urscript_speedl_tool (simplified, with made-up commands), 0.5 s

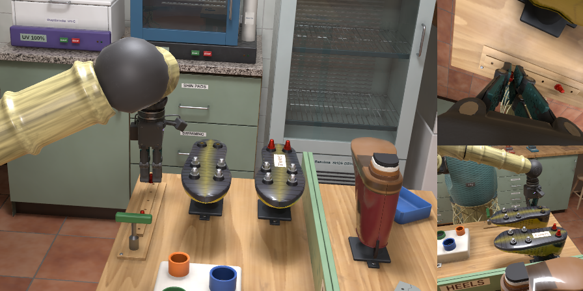R -131 696 1401, 0 100 1, 2 1 -100, 9. Camera 763, 2 40 92, 100 -5 0

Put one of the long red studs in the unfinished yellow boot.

speedl(in_tool([0.001, 0.000, -0.149, 0.00, 0.00, -1.76]), a=5)
rq_move(242)
